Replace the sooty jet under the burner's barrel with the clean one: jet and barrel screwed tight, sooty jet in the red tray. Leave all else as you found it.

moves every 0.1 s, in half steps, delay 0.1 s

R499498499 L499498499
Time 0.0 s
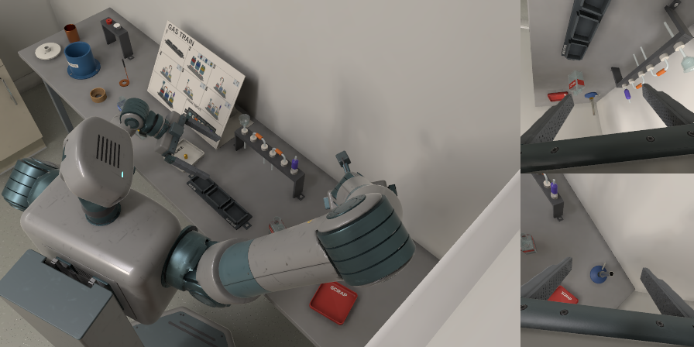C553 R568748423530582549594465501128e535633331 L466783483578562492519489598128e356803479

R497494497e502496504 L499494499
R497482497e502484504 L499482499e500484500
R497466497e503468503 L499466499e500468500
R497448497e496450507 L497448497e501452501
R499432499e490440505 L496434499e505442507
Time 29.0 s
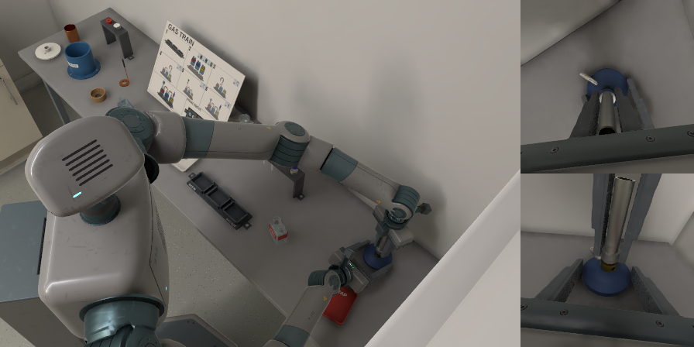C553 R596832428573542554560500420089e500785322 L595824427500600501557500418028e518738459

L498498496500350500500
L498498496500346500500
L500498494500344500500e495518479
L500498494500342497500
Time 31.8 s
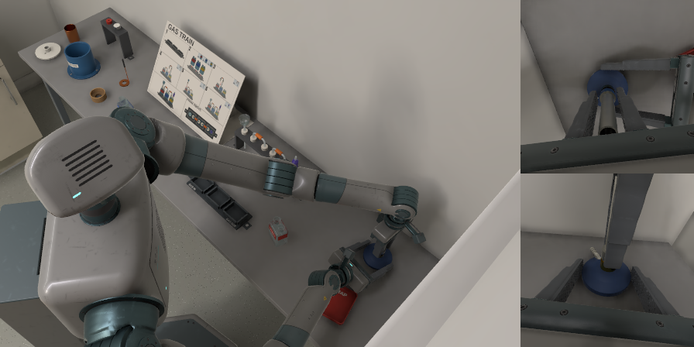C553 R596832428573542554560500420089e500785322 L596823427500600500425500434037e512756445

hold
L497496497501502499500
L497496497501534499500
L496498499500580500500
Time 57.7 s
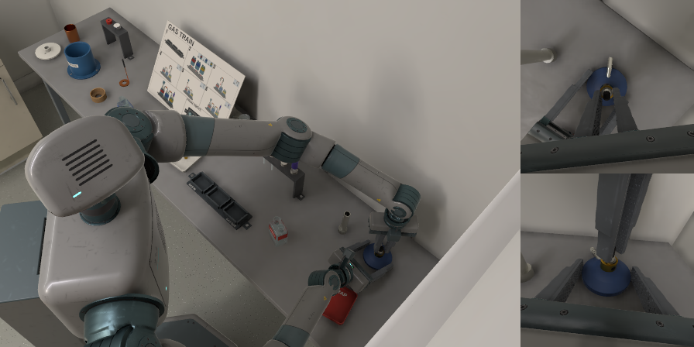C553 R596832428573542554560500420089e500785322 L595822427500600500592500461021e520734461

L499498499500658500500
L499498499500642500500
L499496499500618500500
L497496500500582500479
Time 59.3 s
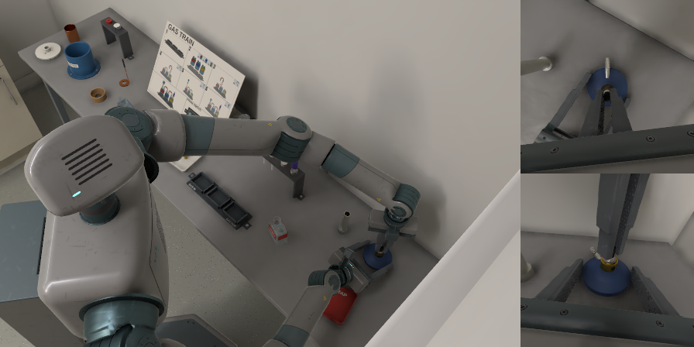C553 R596832428573542554560500420089e500785322 L595822427500600500599500513012e519734460

L500498497501352499500e497520486
L500498497501352499500
L501498496500350497500
L501498496500350497500
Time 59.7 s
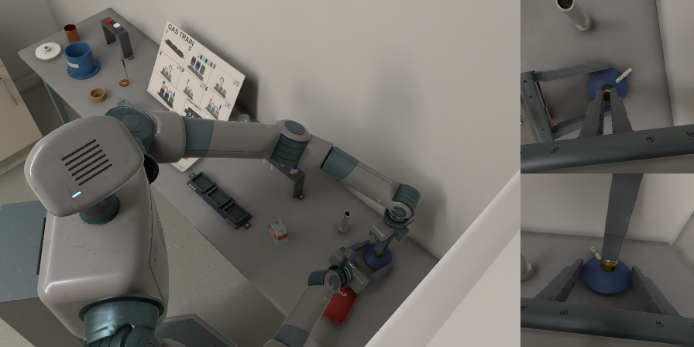C553 R596832428573542554560500420089e500785322 L595822427499600501558500582012e518737460

L503498497500350497500
L503498497500350497500
L501498499501352499500
L501498499501352499500
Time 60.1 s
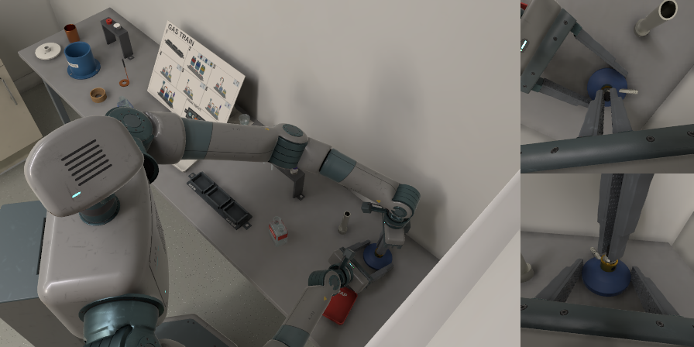C553 R596832428573542554560500420089e500785322 L595822427499600500489500599012e518740459

L501498499501352499500
L501498499501350499500e495522479
L501498501501350499500
L501498501501350499500
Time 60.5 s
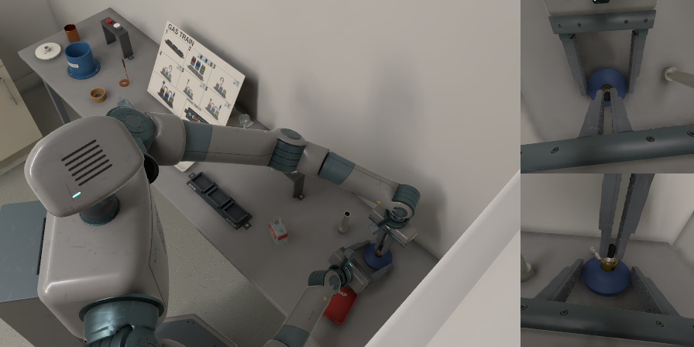C553 R596832428573542554560500420089e500785322 L595822426499600500419500559012e516743457

L500498500501350499500
L500498500501350499500
L499498501501350499500
L499498501503376500500
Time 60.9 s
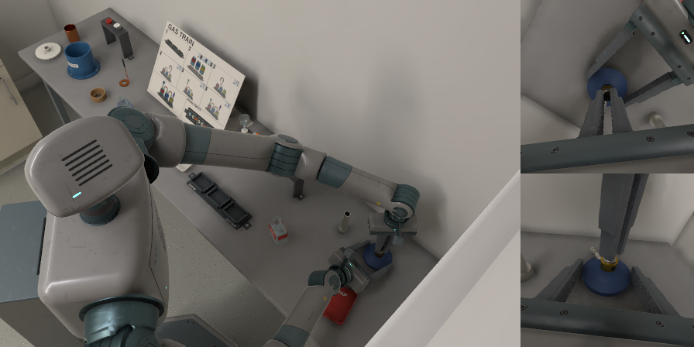C553 R596832428573542554560500420089e500785322 L595822426500600500405500470012e515747455

L499498501503420500500
hold
L497498500500486500500
hold
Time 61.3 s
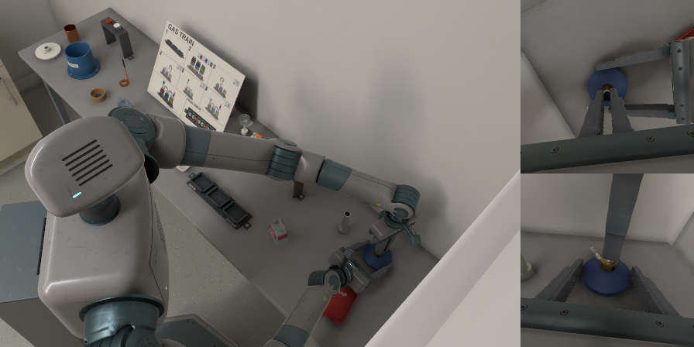C553 R596832428573542554560500420089e500785322 L595822426500600500415500447012e515748454

hold
L497498500500500500510
L497498500500500500509
hold
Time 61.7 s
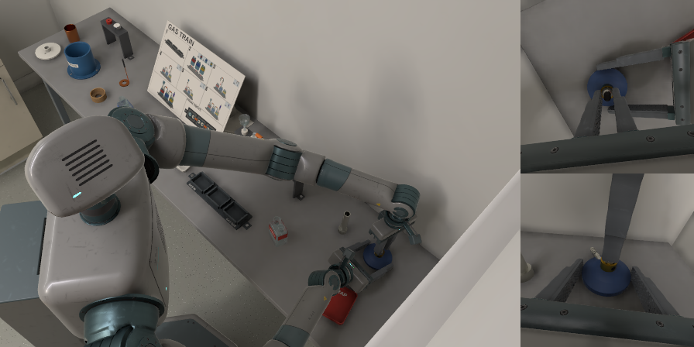C553 R596832428573542554560500420089e500785322 L595822427500600500415500447021e515748454

hold
L499498499501508499500
L499498499501548499500
L499496499500596500500
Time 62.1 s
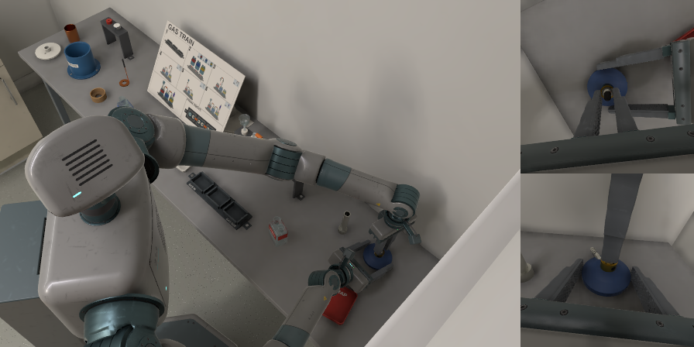C553 R596832428573542554560500420089e500785322 L595822427500600500409500459021e515748455

L499496499500632500500
L497496500500648500500
L496498499500652500500
L499496499500654500500
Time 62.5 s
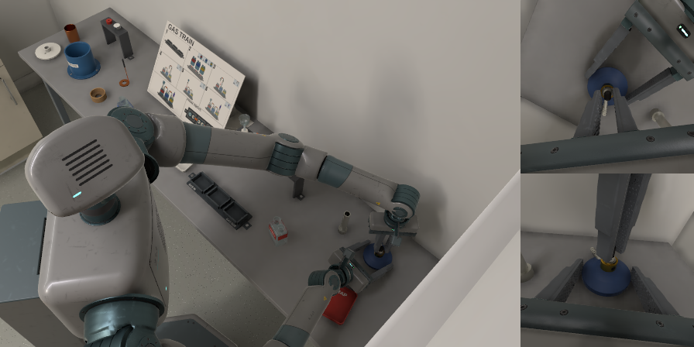C553 R596832428573542554560500420089e500785322 L595822427500600500404500527021e516744457

L497498497500656500500
L497498500500656500500
L497498500500656500500e510486498
L497496500500656500500
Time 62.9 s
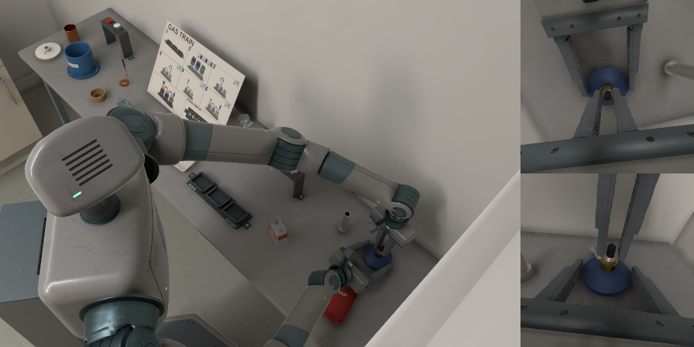C553 R596832428573542554560500420089e500785322 L595822427500600500469500595021e517741459

L497498497500656500500
L497496497500656500500
L497496497501656501500
L499498499501656501500
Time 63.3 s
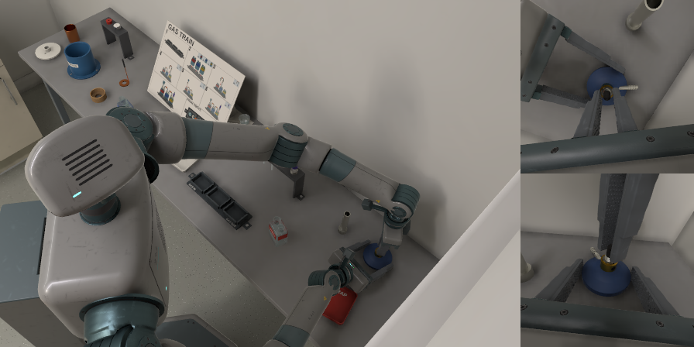C553 R596832428573542554560500420089e500785322 L595822427500600501552499585021e518738460

L499498499500656500500
L499498499499658501500
L497496500499658501500
L497498500500656500500
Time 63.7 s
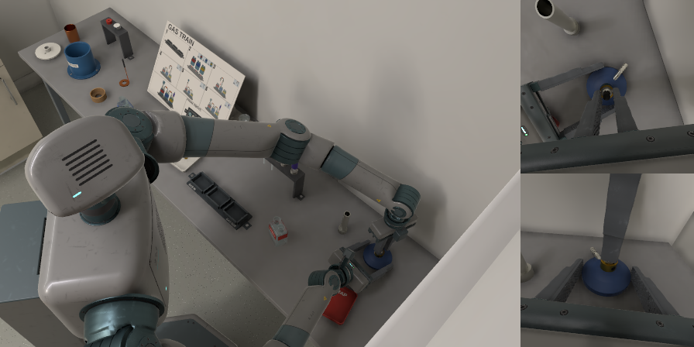C553 R596832428573542554560500420089e500785322 L595822427500600500599500514021e519735460

L497496500500656500500
L497498500500656500500
L497496497501656501500
L496498499501652501500
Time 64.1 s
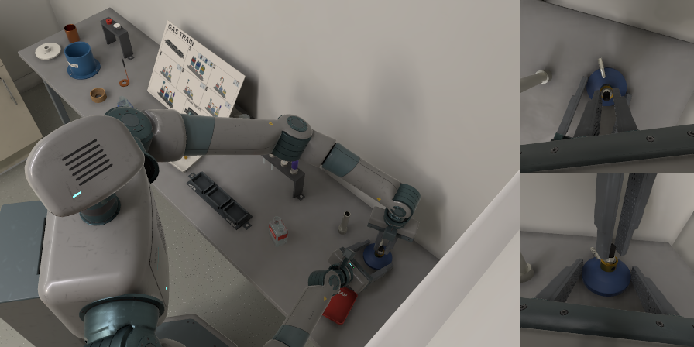C553 R596832428573542554560500420089e500785322 L595822427500600500575500434021e520733461

L497496497500630500500
L499498499500600500479
L497498500500562500500
hold
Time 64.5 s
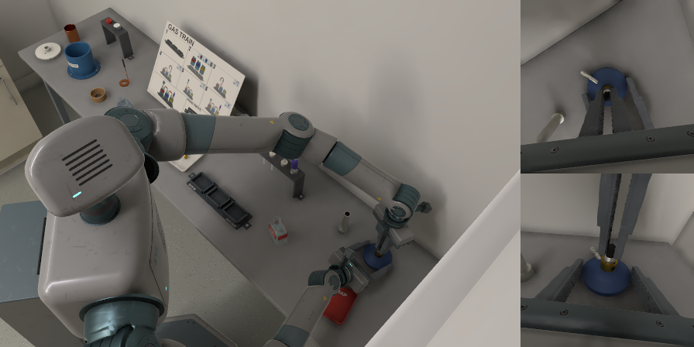C553 R596832428573542554560500420089e500785322 L595822427500600500533500405012e521731461

hold
L499498499500496500500
L499498499500456500500e501512487
L497498497500410500500
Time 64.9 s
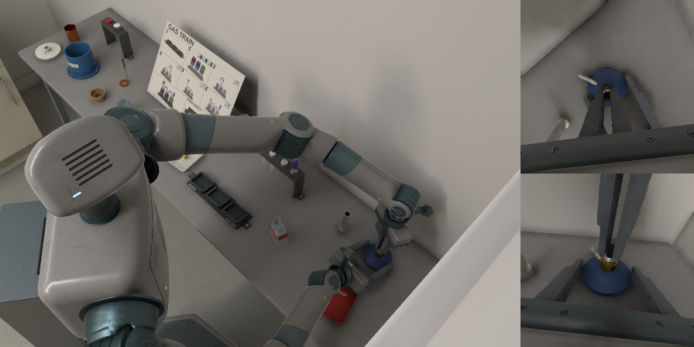C553 R596832428573542554560500420089e500785322 L595822427500600500533500406012e520731461

L497498497500374500500
L497498497500358500500
L497498497500354500500
L497498497500352500500
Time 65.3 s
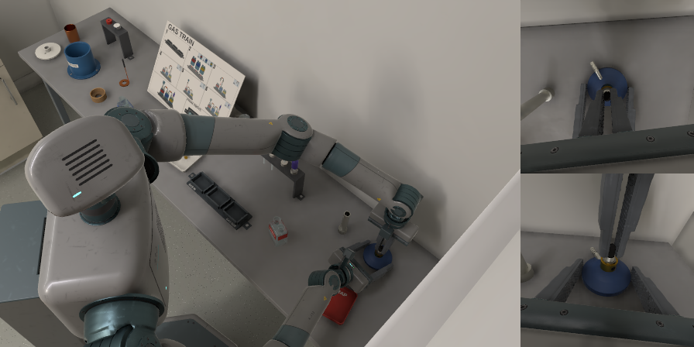C553 R596832428573542554560500420089e500785322 L595822427500600500588500452012e520733461

L499498499500352500500
L499498499500352500500
L500498497500350500500
L500498497501350499500e496520483
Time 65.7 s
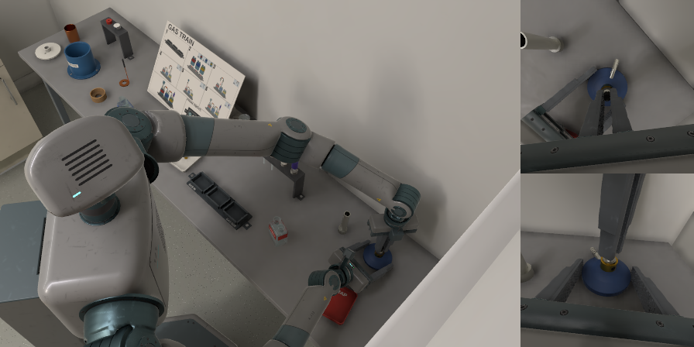C553 R596832428573542554560500420089e500785322 L595822427499600500595500532012e519735460

L500498497501350499500
L500498497500352497500
L500498497500352497500
L501498499500350497500
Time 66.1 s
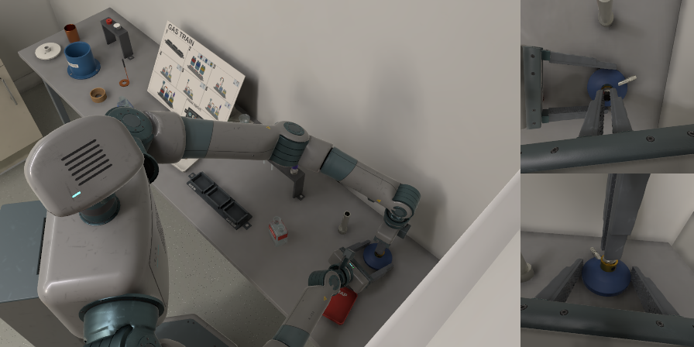C553 R596832428573542554560500420089e500785322 L595822427499600500530500595012e518738459

L501498499501350499500
L501498499501350499500
L501498499501352499500
L501498499501352499500
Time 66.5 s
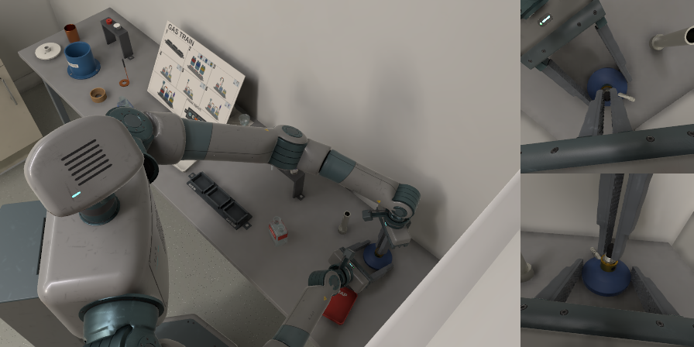C553 R596832428573542554560500420089e500785322 L595822427499600500459500591012e517741458

L500498500501350499500
L500498500501350499500
L500498500501350499500e495522479
L500498500501350499500
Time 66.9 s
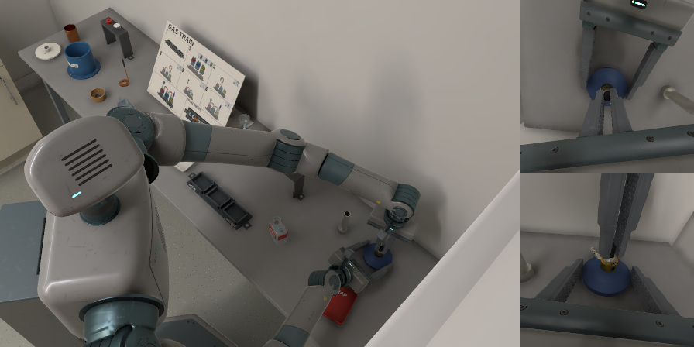C553 R596832428573542554560500420089e500785322 L595822426500600500405500531012e516744457

L500498500501350499500
L500498500501358499500
L500498500501398499500
L500498500500442500500
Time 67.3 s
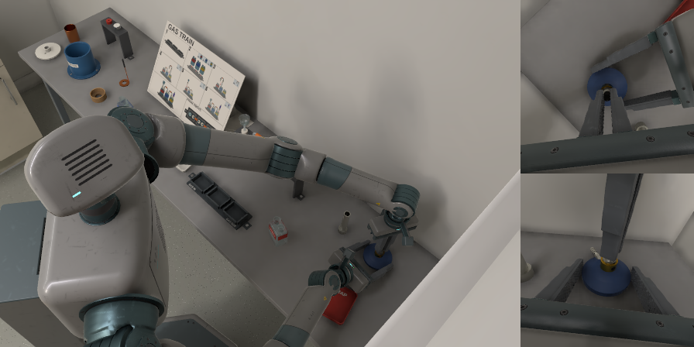C553 R596832428573542554560500420089e500785322 L595822426500600500410500456012e515747455

hold
hold
hold
hold
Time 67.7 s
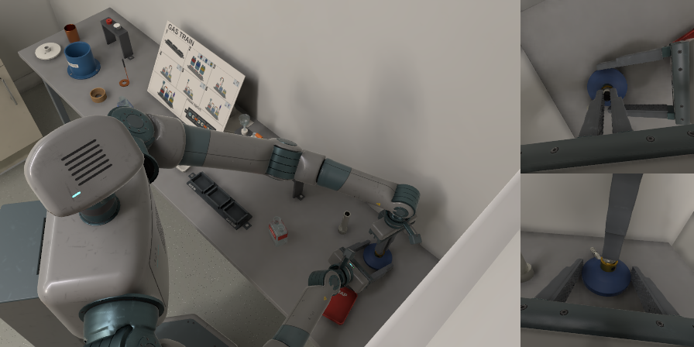C553 R596832428573542554560500420089e500785322 L595822427500600500415500447012e515747454

L497498500501500499510
L497498500501500499509
hold
L499498499500502500500
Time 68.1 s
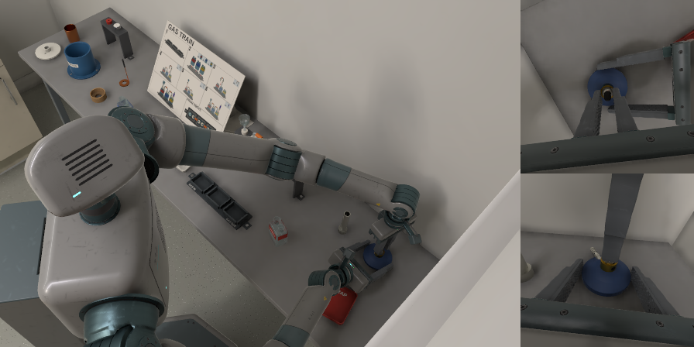C553 R596832428573542554560500420089e500785322 L595822427500600500415500447021e515748455

L499496499500528500500
L499496499500574500500
L499496499500616500500
L497498500500640500500
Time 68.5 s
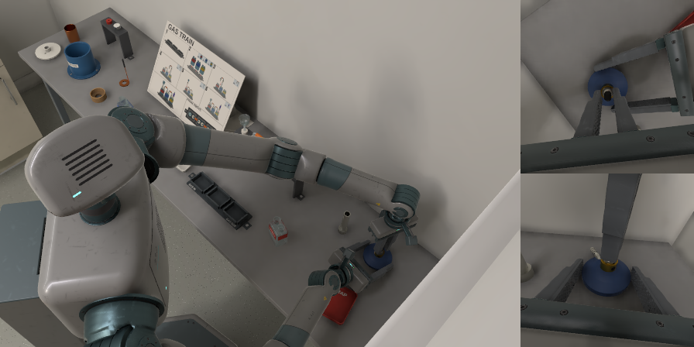C553 R596832428573542554560500420089e500785322 L595822427500600500403500476021e515746455

L496498499500650500500
L496498499500654500500
L497496497500656500500
L497498500500656500500
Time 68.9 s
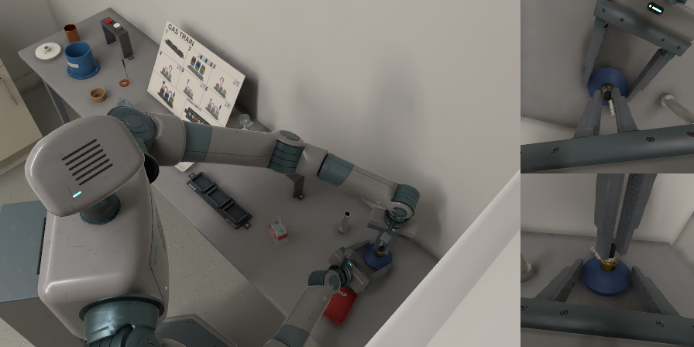C553 R596832428573542554560500420089e500785322 L595822427500600500417500556021e516743458

L499496499500656500500
L497496500501656501500e510484495
L499498499500656500500
L497498497499656501500
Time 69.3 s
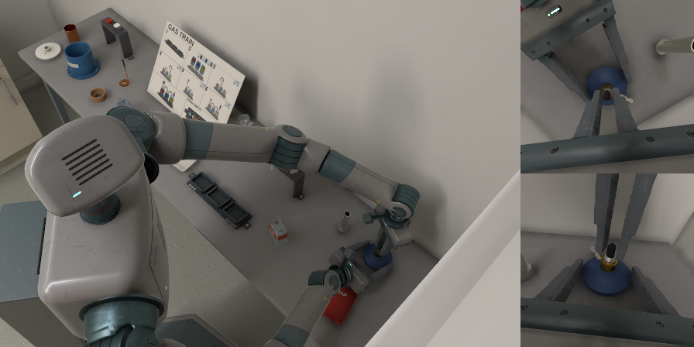C553 R596832428573542554560500420089e500785322 L595822427500600500501500600021e517740459

L499498499499656501500
L499498499500656500500
L497498500500656500500
L496496499500656500500
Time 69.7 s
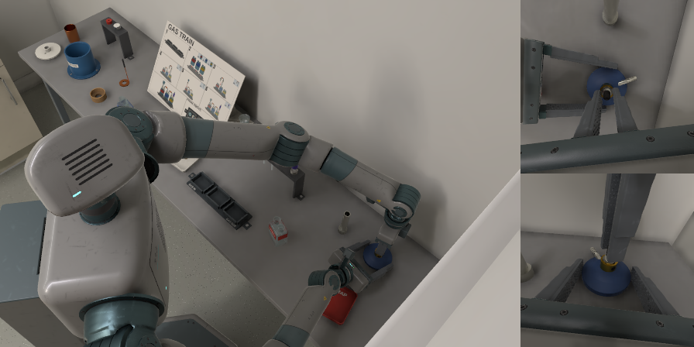C553 R596832428573542554560500420089e500785322 L595822427500600500570500572021e518737460

L497496500500658500500
L497498497500658500500
L497498500500656500500
L499496499500656500500
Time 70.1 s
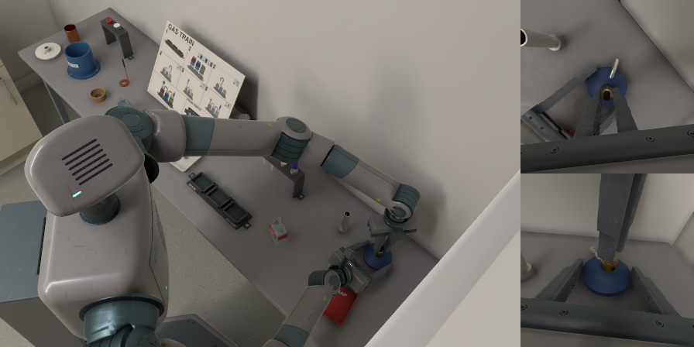C553 R596832428573542554560500420089e500785322 L595822427500600500598500482021e519734461

L499496499501656501500
L496498499501656501500
L497498497501642501500
L497496500500616500500
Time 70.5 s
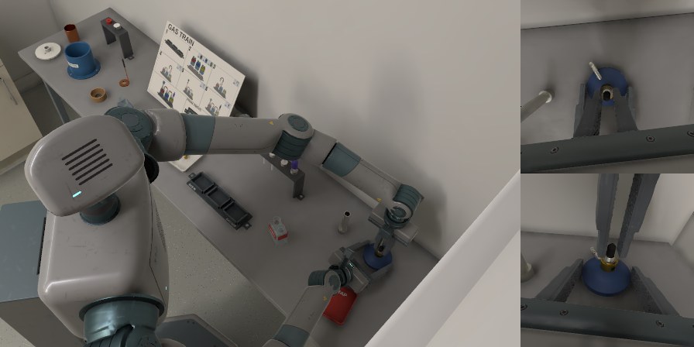C553 R596832428573542554560500420089e500785322 L595822427500600501553500415021e520732461

L499496499500582500479
hold
hold
hold
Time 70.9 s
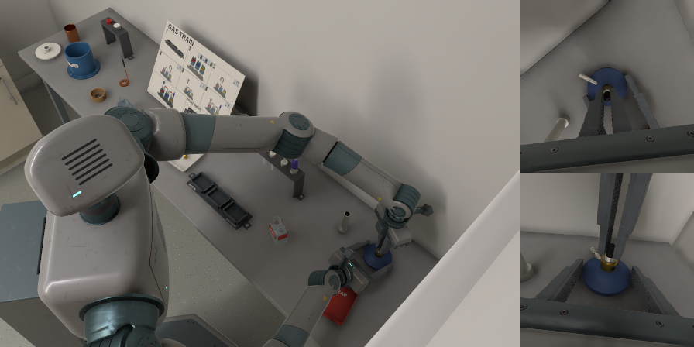C553 R596832428573542554560500420089e500785322 L595822427500600500528500404012e521731461

L497498497500478500500
L497498497500432500500e499514489
L497498497500390500500
L497498497500366500500
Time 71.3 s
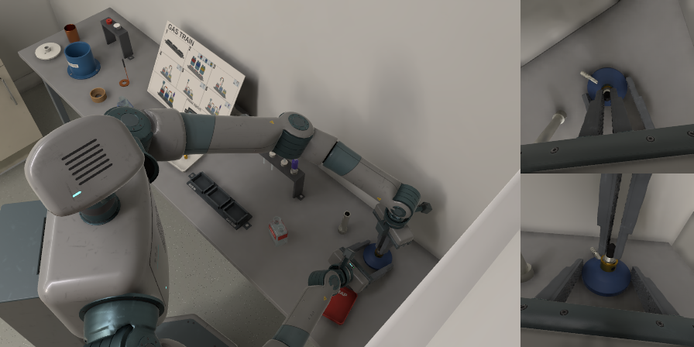C553 R596832428573542554560500420089e500785322 L595822427500600500562500421012e520732461

L497498497500356500500
L497498497500352500500
L497498497500350500500
L500498497500350500500
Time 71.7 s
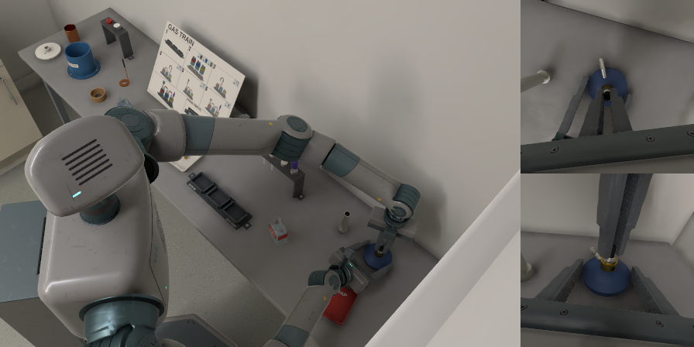C553 R596832428573542554560500420089e500785322 L595822427500600500600500491012e520734461

L500498497499350499500
L500498497500350497500
L500498497501352499500
L500498497501352499500e495520485
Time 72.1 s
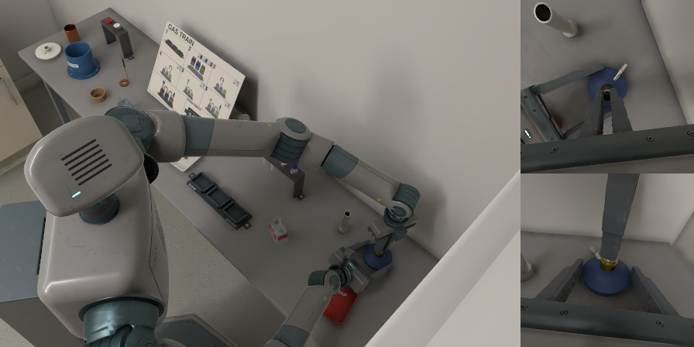C553 R596832428573542554560500420089e500785322 L595822427499600500580500560012e519736460

L500498497501350499500
L500498497500350497500
L501498499500350497500
L501498499500350497500
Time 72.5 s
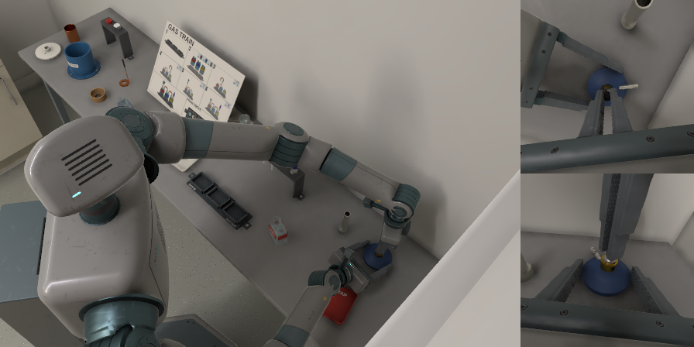C553 R596832428573542554560500420089e500785322 L595822427499600500500500600012e518739459

L501498499501350499500
L501498499501350499500
L501498499501350499500
L500498500501350499500
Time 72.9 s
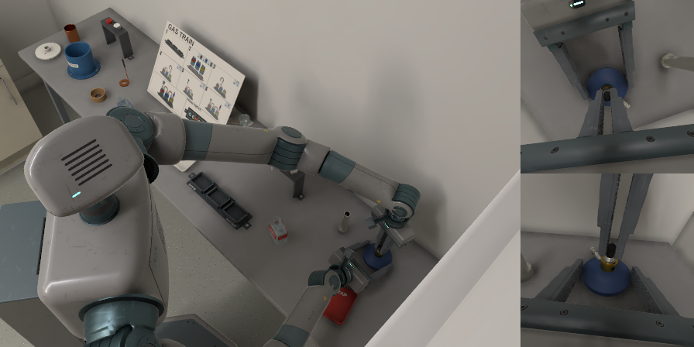C553 R596832428573542554560500420089e500785322 L595822426499600500433500574012e517741458

L500498500501350499500
L500498500501352499500e496522478
L500498500501352499500
L500498500501350499500
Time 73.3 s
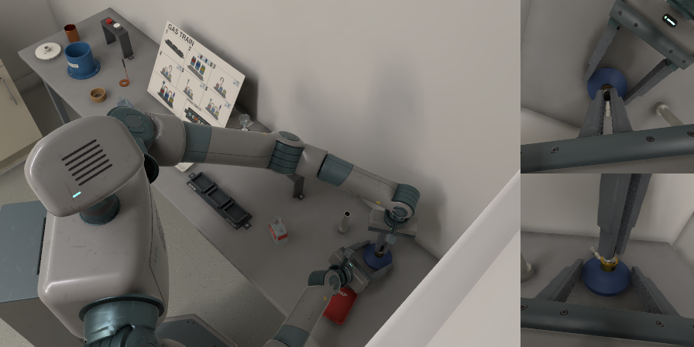C553 R596832428573542554560500420089e500785322 L595822426500600500400500490012e516745456

L500496500501376499500
L497494500500420500500
L497492500
L497492500500486500500
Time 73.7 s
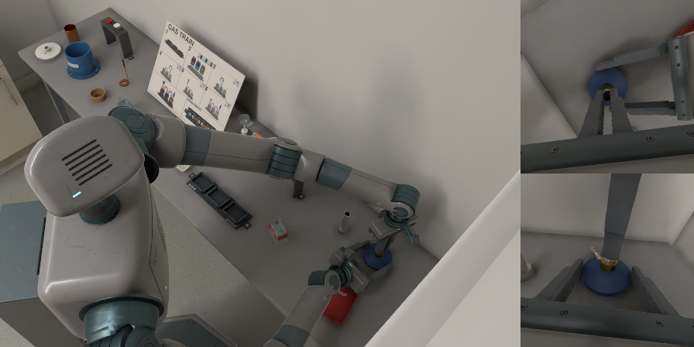C553 R596832428573542554560500420089e500785322 L595821427500600500414500448012e515747455

hold
hold
hold
hold
R497500497499500501527 L499476499500518497500
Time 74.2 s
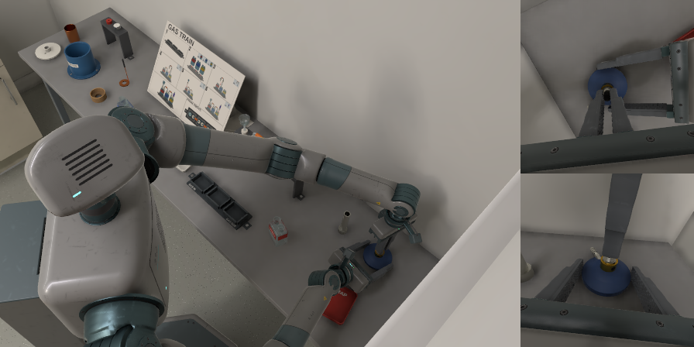C553 R596832428573542554560500420089e500785322 L595821427500600500415500447012e515747455

R496496496 L497452497500540494500
R488482492 L488418486502570486500
R477462484e500506467 L475400471503594479500
R459436468 L447406449509612473500
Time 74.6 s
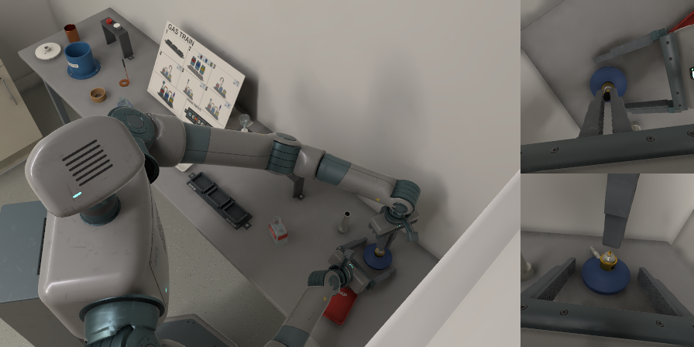C553 R595831427573543554560500420116e500785320 L594811425507600500403507476012e513745463

R438420452 L422424426513622468500
R418418436 L401454407519628471500
R403428425501498499504 L391478397523630475500
R392446417 L385500395526630483500
